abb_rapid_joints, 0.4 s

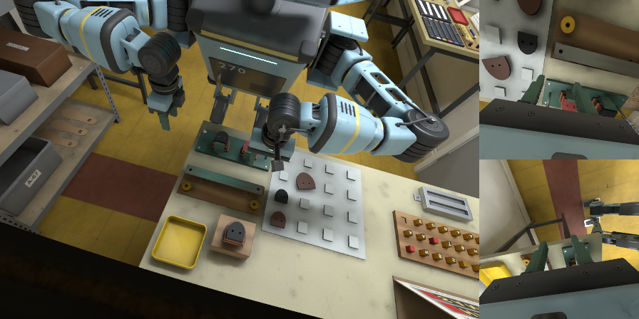R joints 133 46 -90 132 -78 91 -4, 374 -167 110, 0 0 -100, -100 0 0, 46. L joints 127 37 -90 123 95 -91 86, 413 128 78, 0 2 -100, 0 -100 -2, 56. Torso joints 331. Base. Camera 794 61 650, -55 0 -84, -23 96 15
T_ROB_R: MoveAbsJ [133.4,46.1,-89.6,132.0,-78.5,91.2,-4.1], vmax, fine, tool0;
T_ROB_R: g_MoveTo 45.6;
T_ROB_L: MoveAbsJ [127.2,36.9,-90.2,122.7,94.6,-91.3,85.9], vmax, fine, tool0;
T_ROB_L: g_MoveTo 55.9;
Set_torso [331.3];
Set_base [0.0,0.0,0.0];

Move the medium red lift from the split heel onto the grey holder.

T_ROB_R: MoveAbsJ [133.4,46.1,-89.6,132.0,-78.4,91.3,-4.0], vmax, fine, tool0;
T_ROB_L: MoveAbsJ [127.4,29.4,-89.5,130.5,95.7,-90.3,101.2], vmax, fine, tool0;
